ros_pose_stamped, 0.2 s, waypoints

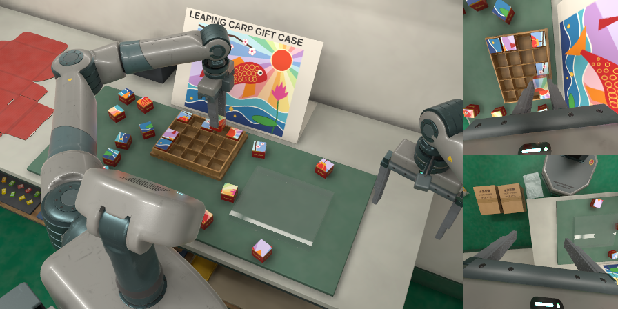R 579 -160 1051, -1 0 -100, -12 99 0, 128. L 602 433 894, -1 0 -100, 93 36 0, 35. Base. Camera -91 -339 1921, 46 47 -75, 71 -70 -1
right_pose: {position: {x: 0.5792, y: -0.1603, z: 1.0507}, orientation: {x: 0.061, y: -0.998, z: 0.001, w: 0.003}}
right_gripper: {position: 0.1280}
left_pose: {position: {x: 0.6021, y: 0.4327, z: 0.8942}, orientation: {x: -0.567, y: -0.824, z: 0.001, w: 0.003}}
left_gripper: {position: 0.0353}
base: {forward: 0.0000, left: 0.0000, turn_left: 0.000}

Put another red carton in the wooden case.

right_pose: {position: {x: 0.5789, y: -0.1602, z: 1.0508}, orientation: {x: 0.061, y: -0.998, z: 0.001, w: 0.003}}
left_pose: {position: {x: 0.6125, y: 0.4268, z: 0.8908}, orientation: {x: -0.574, y: -0.819, z: 0.000, w: 0.000}}
left_gripper: {position: 0.0305}
base: {forward: 0.0001, left: -0.0001, turn_left: -0.001}
